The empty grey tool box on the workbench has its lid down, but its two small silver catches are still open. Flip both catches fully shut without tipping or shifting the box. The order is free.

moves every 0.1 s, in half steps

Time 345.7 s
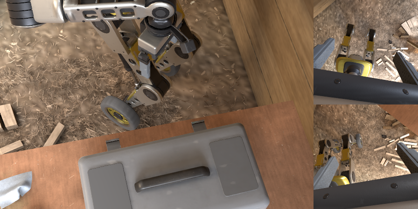C565 R502733393500600500445500417110e432692400 L561701457500600500445500417110e569667525

hold
R502502498498506500500
R504504497494514499500
R509508495488522501500
R511508493484528500500
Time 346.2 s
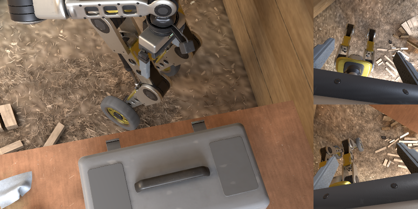C565 R504734392500600494435495424110e432690402 L561701457500600500445500417110e569667525

R511510493482532498500
R511510493482534496500
R513510491483532494500
R513510491483532494500
R513510493483532494500
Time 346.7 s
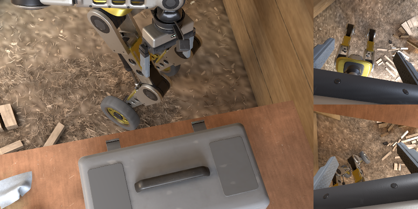C565 R507736391499598479416488447110e435683406 L561701457500600500445500417110e569667525

R513508493483532492500
R511508493483532490500
R511508491483532490500e515486506
R513510491483530490500e516490498
R513510491481530488500e518490498
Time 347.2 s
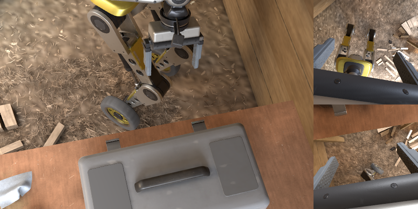C565 R510739388498592462403490479110e439677408 L561701457500600500445500417110e569667525

R511508493482530486500e517496494
R511508493484530486500e519500490
R511508491484530486500e520504484
R513508491482530484500e522502486
R513508491482528482500e522504484
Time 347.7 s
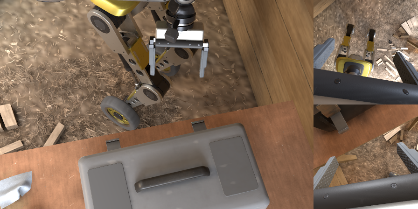C565 R513741386498585447400503508110e445677405 L561701457500600500445500417110e569667525

R511508491482528482500e524502485
R511510491482528482500e526506481
R511510493482526482500e527500489
R511508493482526480500e527500491
R511506491483526478500e530504485
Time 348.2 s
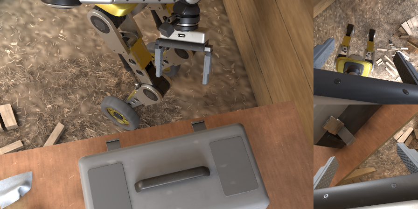C565 R516744384497575434408523531110e452677402 L561701457500600500445500417110e569667525

R511508491483524478500e530510481
R511510491483522478500e532510482
R511508491481522476500e533504490
R511506491481522476500e535500492
R509508491483522476500e536512484
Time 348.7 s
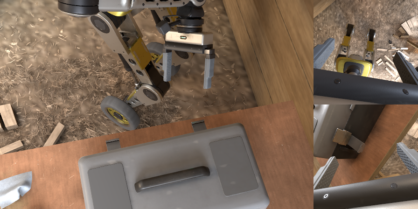C565 R519746381497563423424548543110e461679398 L561701457500600500445500417110e569667525

R509508491483522474500e536512486
R509508491481520474500e537504494
R511506491481518474500
R509508491481518472500
R509508489481516472500
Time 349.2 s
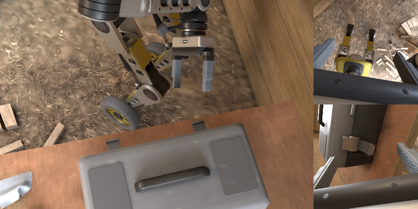C565 R522748379496551414445571544110e471680396 L561701457500600500445500417110e569667525

R509508489483514472500e534518488
R507508491483516470500e529532477
R505508489481514470500e530528481
R507508489481512470500e533520492
R507506489481512472500e533516494
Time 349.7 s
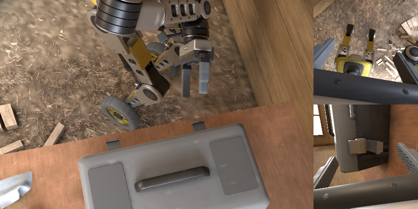C565 R524750376496537407473589536110e480686392 L561701457500600500445500417110e569667525

R505506489483510474500
R503506490487508476500
R501504492490506481500
R500502496493504487500
hold
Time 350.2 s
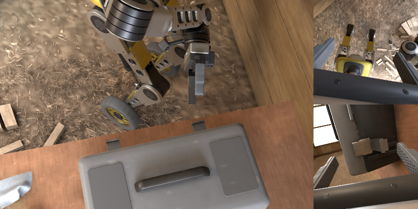C565 R525751374496526404494596526110e486689391 L561701457500600500445500417110e569667525

R500500500
hold
hold
R504506486
R510514463
R512518447498498500500
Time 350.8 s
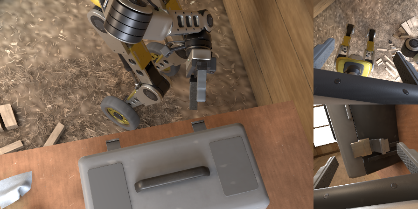C565 R526753368496526403494596526110e485690390 L561701457500600500445500417110e569667525

R513520445
R510514451
R505508456
R500494468506502503500
R500480486511504507500
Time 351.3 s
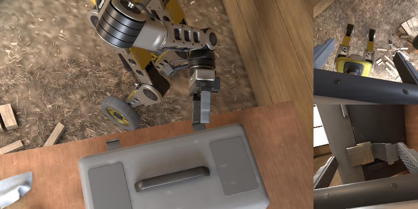C565 R527755357495528404493596528110e481692389 L561701457500600500445500417110e569667525

R500472496515504508500
R500470496517506508500
R499474492521508511500
R502478486527510513500
R504482482530510516500
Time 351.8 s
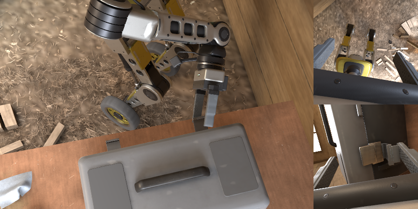C565 R528748355484546413486586548110e475687391 L561701457500600500445500417110e569667525

R505484478532512516500
R505486476534512516500
R505488476534512516500
R505488476530510518500
R505488474528510515500e527510497
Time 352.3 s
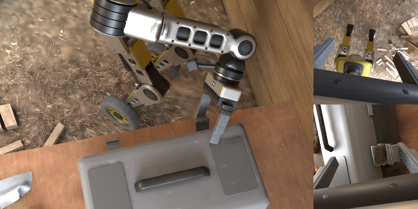C565 R529744348467567433481565574110e478686392 L561701457500600500445500417110e569667525

R504492480521508511500
hold
hold
R498498500500500500460
R498500500500500500460
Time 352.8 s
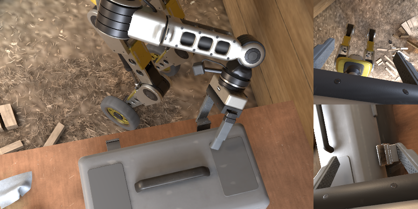C565 R529743347463570439481558579089e480688391 L561701457500600500445500417110e569667525

R500500500500500500460
R500498500498500500484
R500500498
hold
hold
hold
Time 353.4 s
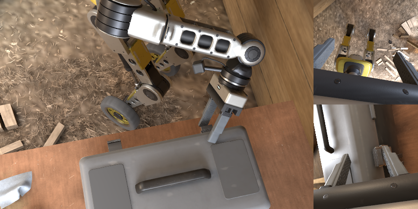C565 R529742347463570438482560578060e480687391 L561701457500600500445500417110e569667525

R498506496502498500518
hold
hold
hold
R497498506498502500532
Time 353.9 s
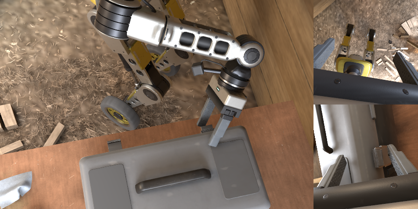C565 R529743347463570439481559578092e480688391 L561701457500600500445500417110e569667525

R481498522490506501500
R461500540482508502500
R436506551473512503500
R417512551468514502500e464494500
R406520541464514500500e460504495
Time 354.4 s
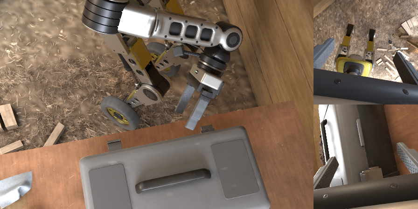C565 R516744357457556430486573567110e474685392 L561701457500600500445500417110e569667525

R402526531464514500500e465510492
R399530518464514500500e476502499
R399530506464512500500e484498502
R398528492462510499500e486504498
R405526483464510500500e496502498
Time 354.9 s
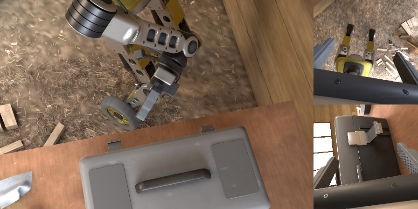C565 R486753360449527419493593536110e466686391 L561701457500600500445500417110e569667525

R426518475472508499500e500502500
R451508474480504500500
R476502485
hold
R500500500500500500500
hold
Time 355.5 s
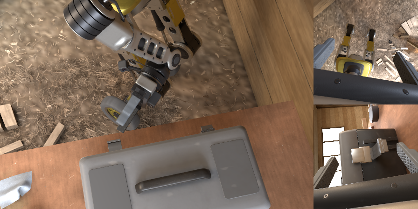C565 R477754356447517417494597524110e465687391 L561701457500600500445500417110e569667525

hold
R493504473500502500500
R484508450
R480506449500502500500
R480498461502500500500
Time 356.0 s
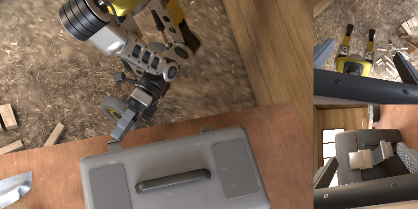C565 R474756347445517418494597524110e463687391 L561701457500600500445500417110e569667525

R487476476516496500500
R493458487530490500500e430454550
R500454486536488500500e417466551
R503464478536488500500e421490539
R505472472536488500500e432506526
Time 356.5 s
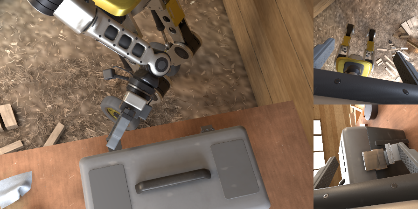C565 R473746342453541422491586550110e446680401 L561701457500600500445500417110e569667525

R508476471538488501500e453504521
R507482473538488501500
R509490475536488500500
R509498477536488502500
R506502481534488502500
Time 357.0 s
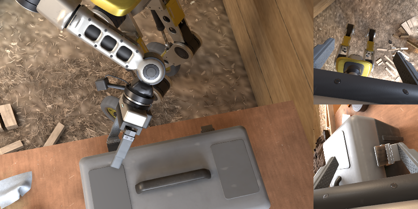C565 R475743335461566436484564575110e438682404 L561701457500600500445500417110e569667525

R503502488522492501500
hold
hold
R500500502498500500460
R500500500498500500460
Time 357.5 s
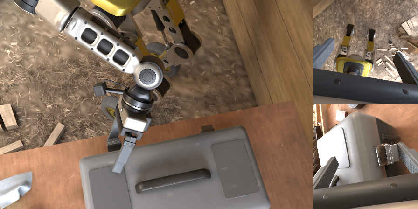C565 R475743334462570439482559579110e438683404 L561701457500600500445500417110e569667525

R500500500500500500460
R500500500500500500479
hold
hold
R500506498
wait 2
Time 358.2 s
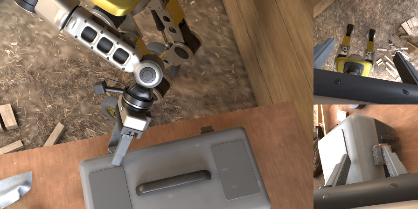C565 R475743334462569439483560578060e438682404 L561701457500600500445500417110e569667525

R500506498502500500518
hold
hold
hold
R501494510500500500532
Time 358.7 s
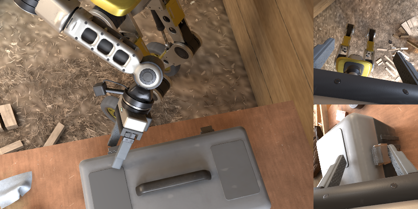C565 R475743334462570439482559579078e438683404 L561701457500600500445500417110e569667525

R501484524
R503470543
R507456563e481488526
R508450571e473498523
R506452569e479494526
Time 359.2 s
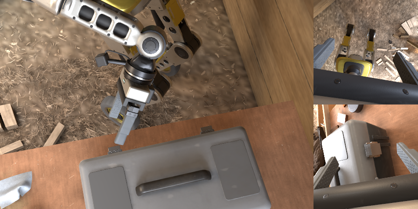C565 R477733349463570439482559579110e433680409 L561701457500600500445500417110e569667525

R503460557
R503470541
R503484525
hold
R500500502
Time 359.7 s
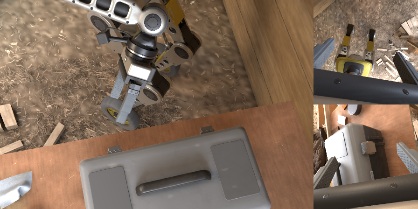C565 R478728356462570439482559579110e431678414 L561701457500600500445500417110e569667525

hold
hold
hold
hold
hold
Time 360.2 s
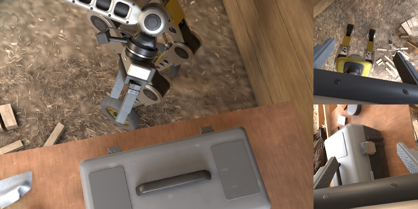C565 R478728356462570439482559579110e431678414 L561701457500600500445500417110e569667525

hold
hold
hold
hold
hold
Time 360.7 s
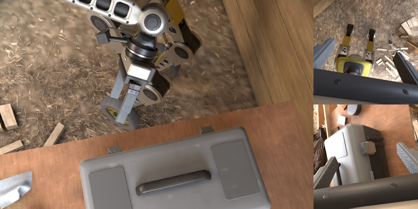C565 R478728356462570439482559579110e431678414 L561701457500600500445500417110e569667525

done
